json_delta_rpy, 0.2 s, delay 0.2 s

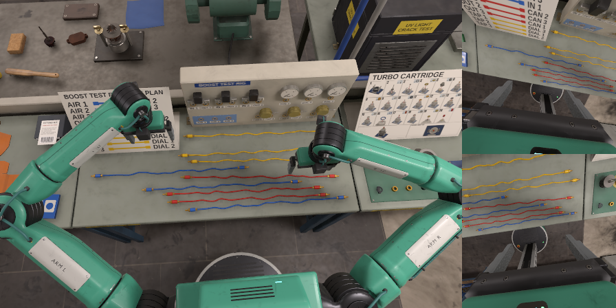R 445 -223 368, 0 -1 -100, 0 -100 1, 110. L 568 251 411, 0 -1 -100, 0 -100 1, 110. Base. Camera 152 45 1270, 37 -3 -93, -9 -100 0

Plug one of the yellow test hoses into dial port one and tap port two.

{"right": {"position": {"x": 0.1, "y": -4.5, "z": -0.9}, "rotation": {"roll": 0.2, "pitch": 0.0, "yaw": 0.0}}, "left": {"position": {"x": 0.1, "y": -4.7, "z": 0.8}, "rotation": {"roll": 0.2, "pitch": 0.0, "yaw": 0.0}}, "base": {"forward": 0.2, "left": -12.4, "turn_left": -0.1}}
